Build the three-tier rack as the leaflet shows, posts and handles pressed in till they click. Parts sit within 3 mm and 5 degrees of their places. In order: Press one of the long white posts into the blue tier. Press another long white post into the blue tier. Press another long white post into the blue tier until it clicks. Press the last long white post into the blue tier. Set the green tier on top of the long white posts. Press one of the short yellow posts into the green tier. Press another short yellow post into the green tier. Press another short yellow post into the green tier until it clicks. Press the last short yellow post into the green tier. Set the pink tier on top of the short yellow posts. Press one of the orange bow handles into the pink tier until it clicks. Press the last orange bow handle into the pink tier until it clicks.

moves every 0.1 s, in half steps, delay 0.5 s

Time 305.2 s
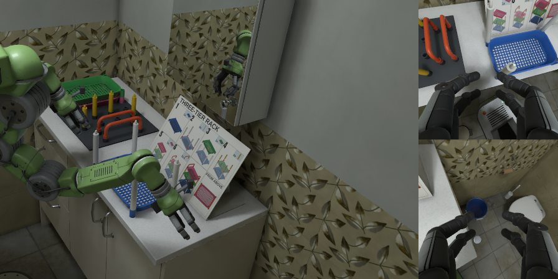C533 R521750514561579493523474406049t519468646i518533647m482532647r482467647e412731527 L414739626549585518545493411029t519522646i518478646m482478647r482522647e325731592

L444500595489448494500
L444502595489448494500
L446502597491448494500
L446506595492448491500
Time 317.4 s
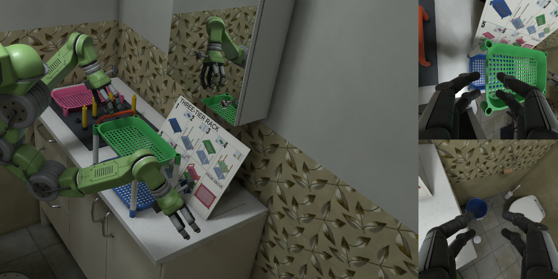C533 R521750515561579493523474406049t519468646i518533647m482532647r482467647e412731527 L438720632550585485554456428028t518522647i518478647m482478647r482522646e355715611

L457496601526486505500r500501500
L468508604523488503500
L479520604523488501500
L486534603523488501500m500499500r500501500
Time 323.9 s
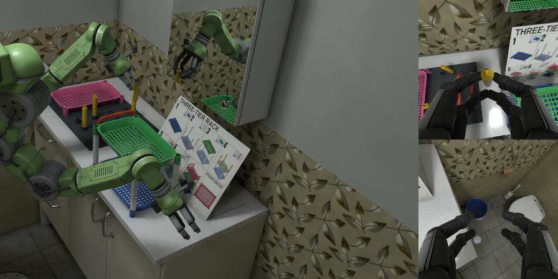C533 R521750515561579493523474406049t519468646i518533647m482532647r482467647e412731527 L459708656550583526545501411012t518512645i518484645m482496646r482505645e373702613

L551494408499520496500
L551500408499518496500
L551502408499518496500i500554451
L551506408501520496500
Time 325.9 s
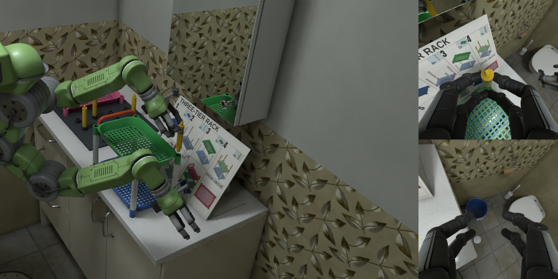C533 R521750515561579493523474406049t519468646i518533647m482532647r482467647e412731527 L503710583562578498496500400012t518512645i518484645m482496646r482505645e393693588

hold
hold
L499504496502500502500
L501510496
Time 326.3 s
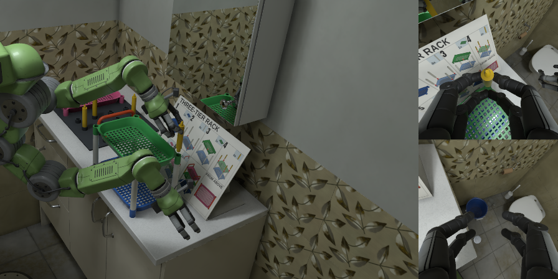C533 R521750514561579493523474406049t519468646i518533647m482532647r482467647e412731527 L503710583562578498496500400012t518512645i518484645m482496646r482505645e393693588

L499516496
L498518498
L498522498
L496522501t501462472i499554450
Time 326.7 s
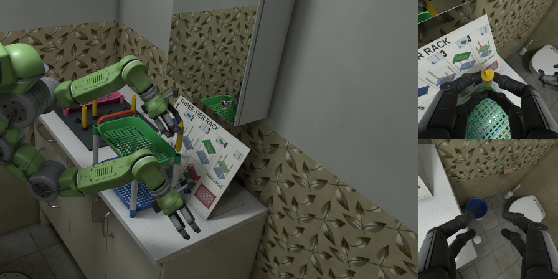C533 R521750515561579493523474406049t519468646i518533647m482532647r482467647e412731527 L503710583562579498496501400012t518512645i518484645m482496646r482505645e394693588

L496528499
L496532499
L496536499
L496544499i499554452
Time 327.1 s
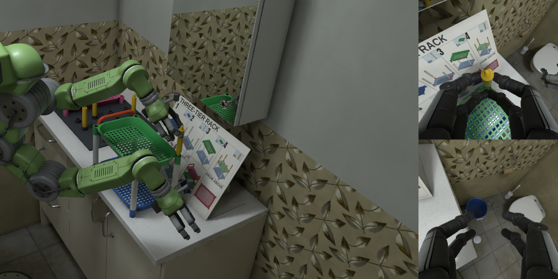C533 R521750515561579493523474406049t519468646i518533647m482532647r482467647e412731527 L503714583562579498496501400012t518512645i518484645m482496646r482505645e393695587

L498546500t499461471i500554454
hold
L498542500500500508500
hold
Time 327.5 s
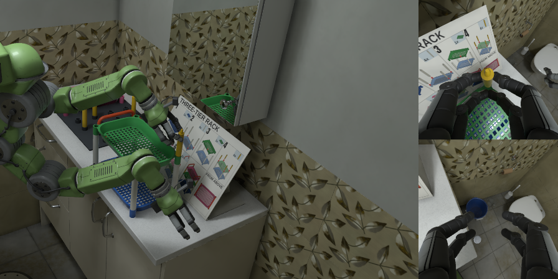C533 R521750514561579493523474406049t519468646i518533647m482532647r482467647e412731527 L503717583564577499496501400012t520512645i518484645m482496646r482505645e392698587

L498540500
L498530500
L498518500t499469480i500546469m500545461r500458465
L498506500t500488495i500519493m500519490r500483491
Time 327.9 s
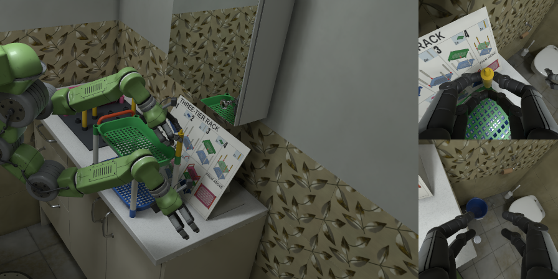C533 R521750514561579493523474406049t519468646i518533647m482532647r482467647e412731527 L503718583565576499496502400012t520512644i518484645m482496646r482505645e392699587

L498498500t500501500i500500501m500500501r500499500
L498496500i500499500m500499500r500501500
Lt500501499i500499500m500499499
Lt500501500i500499500m500499499r500501499
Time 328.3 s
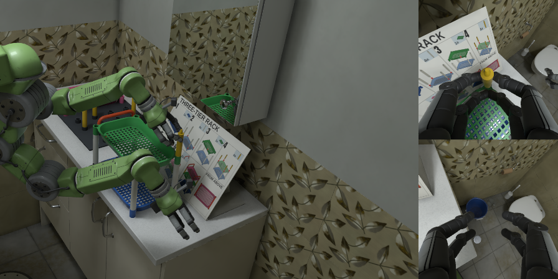C533 R521750514561579493523474406049t519468646i518533647m482532647r482467647e412731527 L503717583564577499496502400012t519512644i518484645m482496646r482505645e392698587

Lt500505500i500495500m500494499r500506499
Lt499509501i500492500m500487500r500513500
L494496499t499508501m500486500r500512501
L485482499t499503501i500498500r500509501
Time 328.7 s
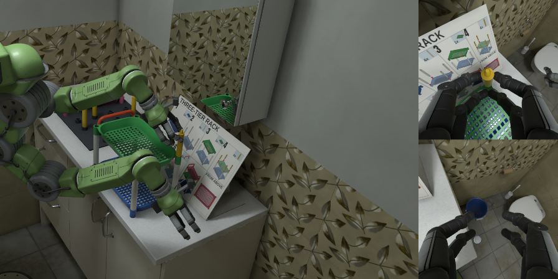C533 R521750515561579493523474406049t519468646i518533647m482532647r482467647e412731527 L503717583562578499496502400018t519515645i518481646m482494647r482508646e393697587

L474466503t500499501i500502501r500504501
L455460519500494502500i500504501
L437466540499486504500t500499500i500502500m500502500r500498500
L424478558497482507500i500501500m500499500r500501500
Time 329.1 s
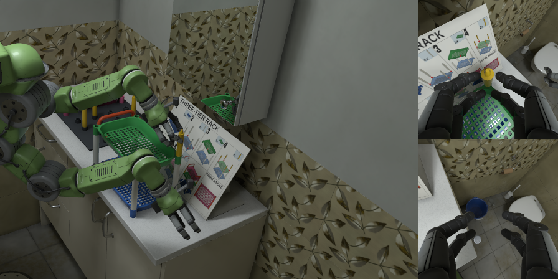C533 R521750515561579493523474406049t519468646i518533647m482532647r482467647e412731527 L503717583562579499496501400032t519523646i518475646m482483646r482518646e393697587

L416490570496478509500
L416500576496474509500
L416504576498472509500t500501500
L417512574500474508500m500499500r500501500
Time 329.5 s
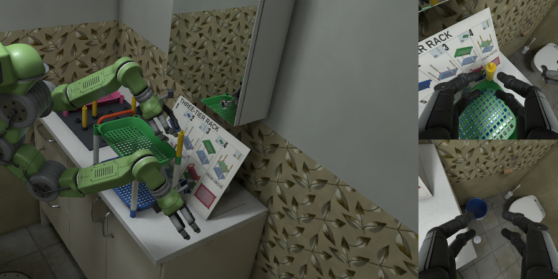C533 R521750514561579493523474406049t519468646i518533647m482532647r482467647e412731527 L493709588561579502502501400029t519522646i518477646m482479646r482521646e389698589

L417516574499474506500
L417522574499474506500
L417528574499474506500i500499500m500499500r500501500
L419534572499474506500
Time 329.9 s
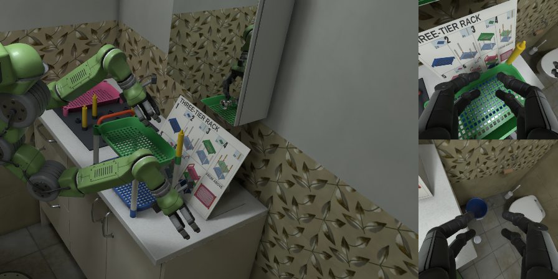C533 R521750515561579493523474406049t519468646i518533647m482532647r482467647e412731527 L477709603556582509518498402029t519522646i518477646m482478646r482522647e380703594

L421538571499474506500
L421540571501474504500
L421540571500474502500t500501500
L421540571502474502500
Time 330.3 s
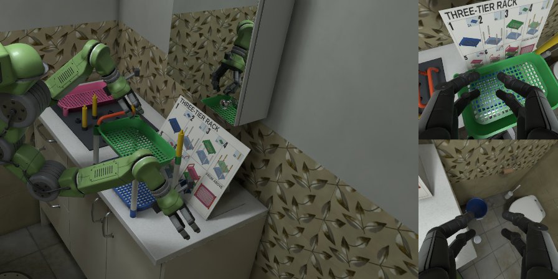C533 R521750514561579493523474406049t519468646i518533647m482532647r482467647e412731527 L460714618551584518536498407030t519523646i518477646m482477646r482523647e369710598

L421540571503474504500
L421540571502474502500
L421540571502474502500i500499500m500499500r500501500
L423540571502476500500
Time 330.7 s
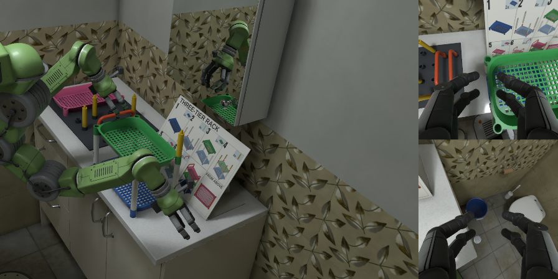C533 R521750515561579493523474406049t519468646i518533647m482532647r482467647e412731527 L444722634545585526552498415031t519523646i518476646m482476646r482524647e357717601

L423540571504476499500
L422540569504474499500
L422540569504474499500t500501500
L426538566504476497500
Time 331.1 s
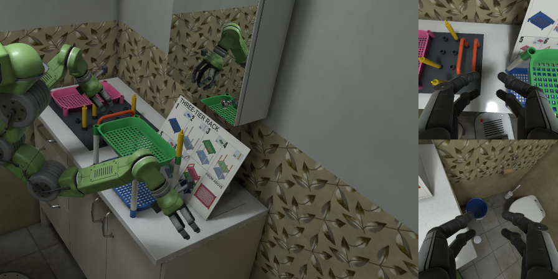C533 R521750515561579493523474406049t519468646i518533647m482532647r482467647e412731527 L427730649539585535567500426032t519524646i518476646m482476646r482524647e346724602

L433538561505480497500
L456538544504486499500
L481534526502492500500
L494518511
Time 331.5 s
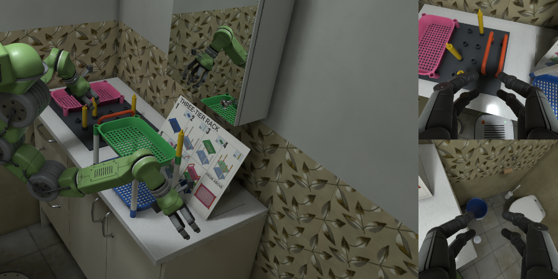C533 R521750515561579493523474406049t519468646i518533647m482532647r482467647e412731527 L411739664533584543579500439033t519524646i518475647m482475646r482524647e337730602

hold
hold
hold
hold
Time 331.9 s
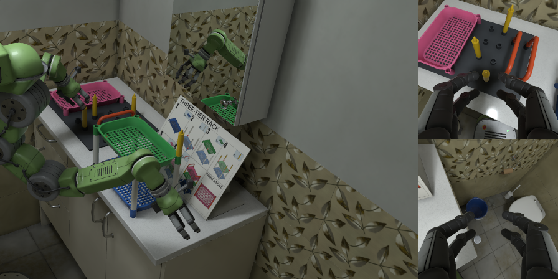C533 R521750515561579493523474406049t519468646i518533647m482532647r482467647e412731527 L401747674530582548585500448034t519525646i518475647m482475646r482524647e332734600

L500516502i500501500m500501500r500499500
L501534504t500498500
L501546506t500493498i500511497m500511497r500489497
L502550508t500499500i500502500m500502500r500498500
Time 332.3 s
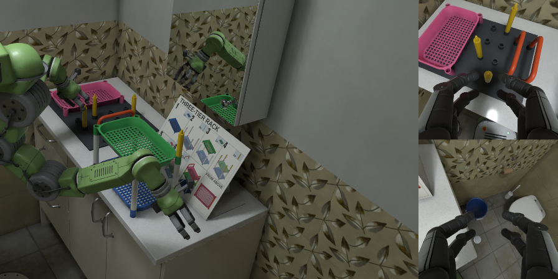C533 R521750515561579493523474406049t519468646i518533647m482532647r482467647e412731527 L401748675529582549586500448034t519525646i518475647m482475646r482524647e332734600

L504544507t500497501i500504501m500503501r500496501
L501532506t500498501i500502501m500502501r500498501
L498518502t500496500i500504500r500496500
Lt500495500i500505500m500505500r500495500
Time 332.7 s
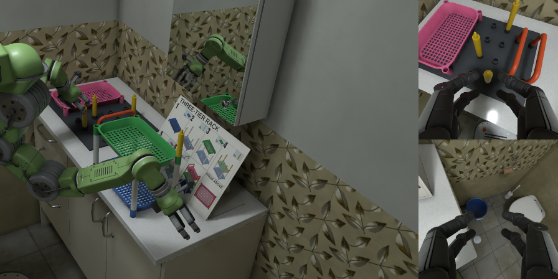C533 R521750515561579493523474406049t519468646i518533647m482532647r482467647e412731527 L402754676529582548586500448028t519522646i518478646m482478646r482522646e331736600

Li500505500m500504500r500495500
Lt500501500i500499500m500504500r500495500
Li500499500m500505500r500495500
Lr500495500
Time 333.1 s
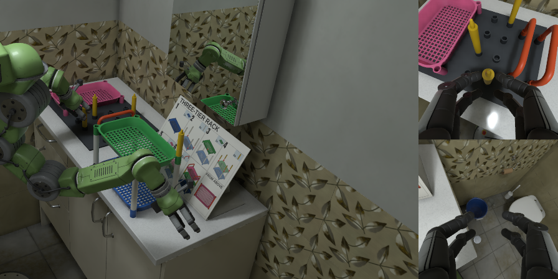C533 R521750515561579493523474406049t519468646i518533647m482532647r482467647e412731527 L403762677529582549586500448020t519519646i518483646m482482646r482517647e330738599

Lm500505500r500495500
Lm500505500r500495500
Lm500505500r500495500
Lt500499500i500502499r500498499
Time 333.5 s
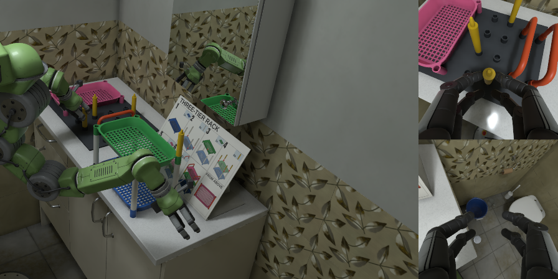C533 R521750515561579493523474406049t519468646i518533647m482532647r482467647e412731527 L403762677529582549586500448019t519518647i518483647m482487646r482511647e330738599

Lt500481492i500528487m500525485r500474484
Lt500498500i500503500m500503499r500498499
Lt500490496i500514494m500516492r500484492
Lt500473486i500536477m500537473r500463473
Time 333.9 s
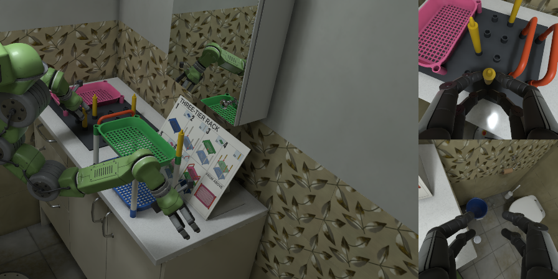C533 R521750515561579493523474406049t519468646i518533647m482532647r482467647e412731527 L403762677529582549586500448020t519519646i518483647m482492647r482506647e330738599

Lt500460472i500552455m500551449r500450449
Lt500459469i500552451m500552444r500449444
L498496500t500459470i500552452m500551445r500449445
L498482500i500553452
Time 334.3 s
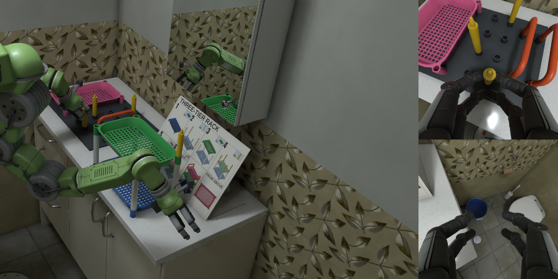C533 R521750515561579493523474406049t519468646i518533647m482532647r482467647e412731527 L403762677529582549586500448016t519517646i518485646m482494646r482505646e330738599

L499462496t500461472m500551446
L505444485500504502500
L514432471498508502500
L525428452496514503500
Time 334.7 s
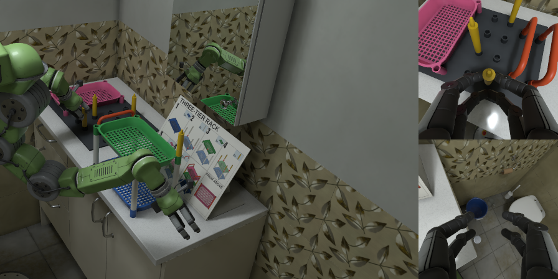C533 R521750515561579493523474406049t519468646i518533647m482532647r482467647e412731527 L403761677529582549586500448012t519514645i518486645m482495645r482504645e330738599

L532428438497518505500
L535428434497520505500
L537426431495520505500
L537428431495520505500
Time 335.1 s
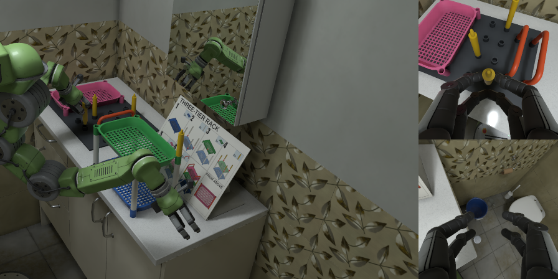C533 R521750515561579493523474406049t519468646i518533647m482532647r482467647e412731527 L404751674530583548584501446012t519514645i518486645m482495645r482504645e333735600

L537428433495520503500
L535428434496522503500
L535428432496522503500
L537432429496522503500
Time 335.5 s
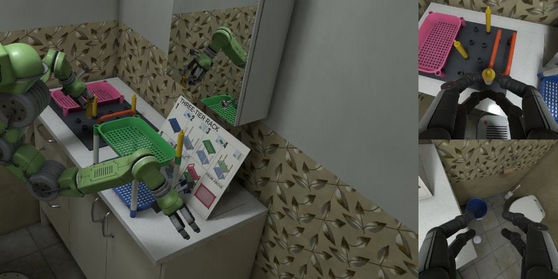C533 R521750515561579493523474406049t519468646i518533647m482532647r482467647e412731527 L412735660533585541576502435012t519514645i518486645m482495645r482504645e338728601

L538434427496522501500
L542442424496524501500e541464492
Re502504500 L543452420496526501500e543470489
L546462415498526500500
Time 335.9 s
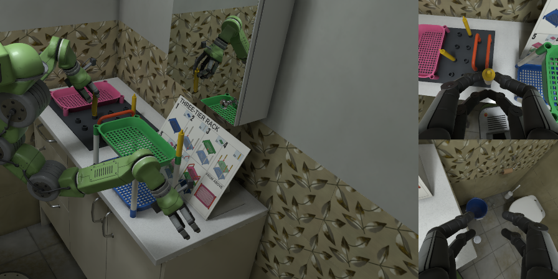C533 R521750515561579493523474406049t519468646i518533647m482532647r482467647e412731527 L421720645537587534565502424012t519514645i518486645m482495645r482504645e345717601

L545470413498526498500
L545482411498528498500
L547490411497530496500
L549496408497530496500
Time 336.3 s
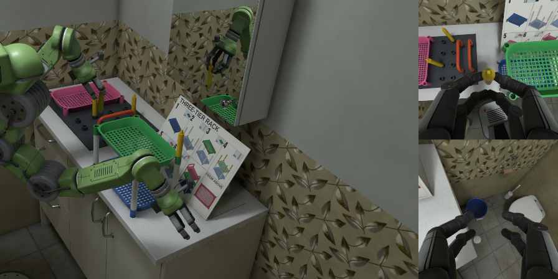C533 R521750514561579493523474406049t519468646i518533647m482532647r482467647e412731527 L430708629540588525550501414012t519514645i518486645m482495645r482504645e353708599

L549498408497528496500
L547498411499528494500e531500473
L547500411499528494500e527498474
L549500410498528492500e529498474
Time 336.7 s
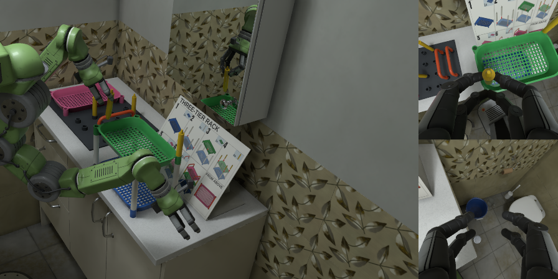C533 R521750514561579493523474406049t519468646i518533647m482532647r482467647e412731527 L441704609545588515532500405012t519514645i518486645m482495645r482504645e360704595

L549498408498528492500
L549500408500528490500
L547500411500528490500
L546504415500526490500
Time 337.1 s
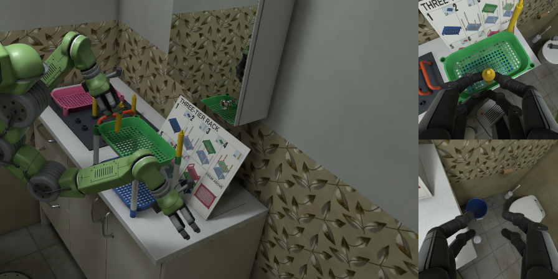C533 R521750515561579493523474406049t519468646i518533647m482532647r482467647e413731527 L452704590549587505512499401012t519514645i518486645m482495645r482504645e367703589

L540508425500524490500
L525520452498516492500
L509528482
L500520498
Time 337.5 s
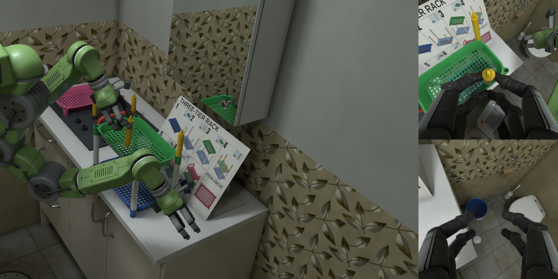C533 R521750514561579493523474406049t519468646i518533647m482532647r482467647e413732527 L464704570553585495491500400012t519514645i518486645m482495645r482504645e373702582

hold
hold
hold
L498506500502500500500
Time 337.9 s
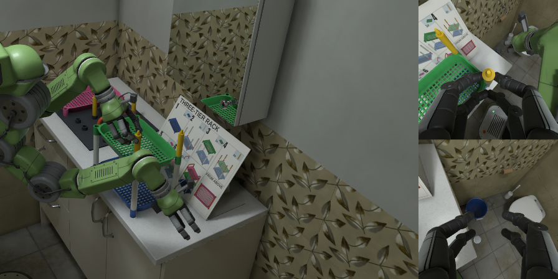C533 R521750514561579493523474406049t519468646i518533647m482532647r482467647e413732527 L470708558555583488479500402012t519514645i518486645m482495645r482504645e376704579

L498512500i501553451
L498518500502500502500
L498518500
L496520501
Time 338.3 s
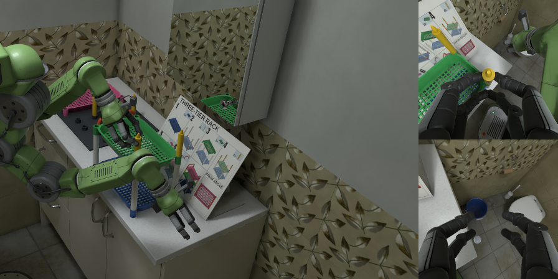C533 R521750515561579493523474406049t519468646i518533647m482532647r482467647e413732527 L470709558556582488479500402012t519514645i518486645m482495645r482504645e376705579

L496522499
L498528498
L498532498
L496536501
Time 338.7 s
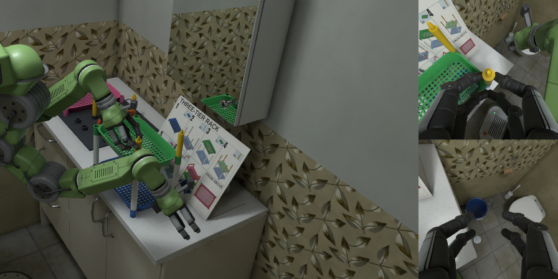C533 R521750514561579493523474406049t519468646i518533647m482532647r482467647e413732527 L470713559555583489479501402012t519514645i518486645m482495645r482504645e375707579

L496544501
L498544500t499461472i500553453
hold
hold
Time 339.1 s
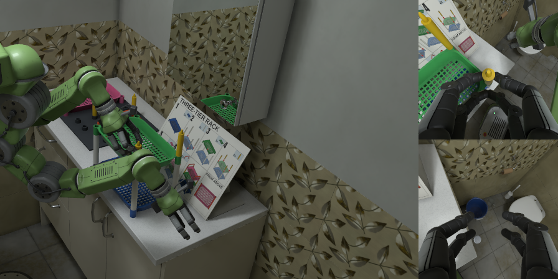C533 R521750515561579493523474406049t519468646i518533647m482532647r482467647e413732527 L470716558556582489479501402012t519514644i518486645m482495645r482504645e374710579

hold
L498530500
L498518500t499469481i500545468m500544462r500456462
L498508500t500488495i500518493m500518491r500482491
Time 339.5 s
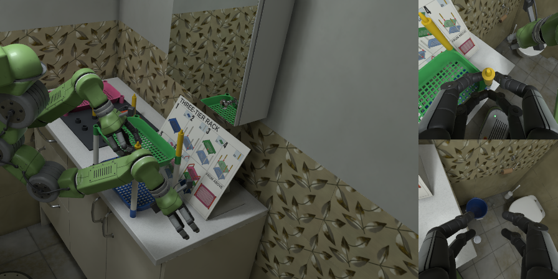C533 R521750514561579493523474406049t519468646i518533647m482532647r482467647e413732527 L470717558559580489479502402012t519514644i518486645m482495645r482504645e373712579

L498500502t500501500i500501500m500500501r500500501
L498500500t500501500i500499500m500499500r500501500
L496500501t500501500i500499500m500499499r500501499
Lt500501500i500499500m500499499r500501499
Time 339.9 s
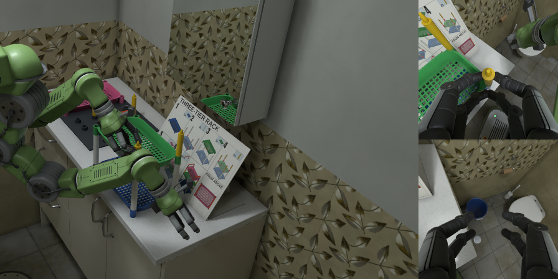C533 R521750514561579493523474406049t519468646i518533647m482532647r482467647e413732527 L470717558558581489479502402012t519514644i518486645m482495646r482504645e373711579

Lt500505500i500495500m500494499r500506499
Lt499509501i500493500m500488500r500512500
L496496501i500495501m500487501r500513501
L488482500t499503501i500499501m500491501r500510501
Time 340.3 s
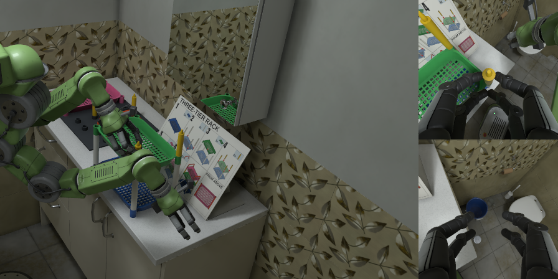C533 R521750515561579493523474406049t519468646i518533647m482532647r482467647e413732527 L470717559555583489479501402018t519517645i518483646m482492647r482507647e374710579

L479468506t500499501
L473460530500494502500t500497501i500501500
L471464559501488504500t500499500i500503499m500502499r500499499
L476478584499482504500t500498500i500499500m500499500r500501500
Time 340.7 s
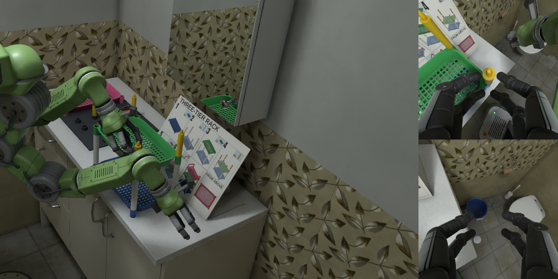C533 R521750515561579493523474406049t519468646i518533647m482532647r482467647e413732527 L470717559555583489479501402031t519525646i518478646m482483646r482516646e374710579

L482492600499478506500t500499500
L483500608499476506500
L485500607501474506500m500498500
L485504605501474506500m500499500r500501500
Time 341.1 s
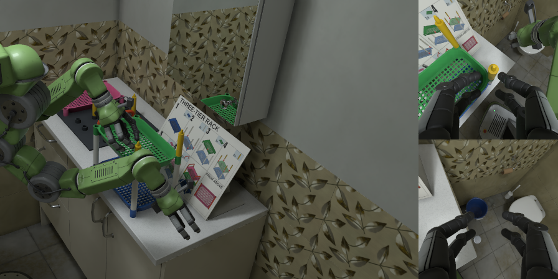C533 R521750514561579493523474406049t519468646i518533647m482532647r482467647e413732527 L466710565555583492483501401029t518523647i518479646m482479647r482521647e373707581

L484508603501476504500
L484512603503476504500
L483516606503474504500t500501500i500499500m500499500r500501500
L484522603502474502500
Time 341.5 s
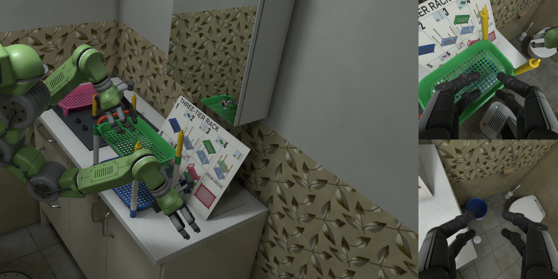C533 R521750515561579493523474406049t519468646i518533647m482532647r482467647e413732527 L462709588552585500501500400029t518522647i518478646m482478647r482522647e371706589

L484528601502476500500
L486530601502476500500
L486532601502476500500
L486532601502476500500
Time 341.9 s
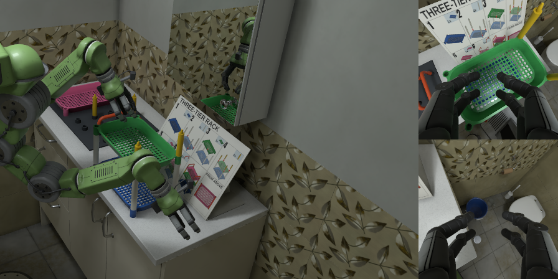C533 R521750514561579493523474406049t519468646i518533647m482532647r482467647e413732527 L459712611549587510519501402029t518523647i518478646m482477647r482523647e370706597

L484532599504476499500
L484532599504476499500
L484532599504476497500t500501500i500499500m500499500r500501500
L486532599504476497500
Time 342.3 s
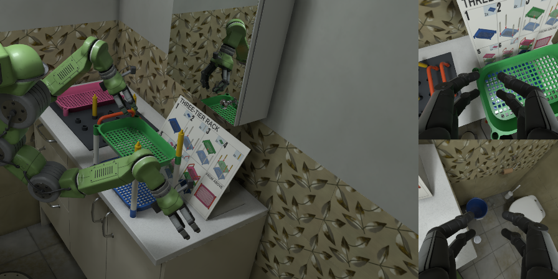C533 R521750515561579493523474406049t519468646i518533647m482532647r482467647e413732527 L457718633546587519536501407031t518523647i518477646m482477647r482523647e369710604

L486534599503478495500
L486532601505478495500
L484532601505476495500
L486532599505476495500
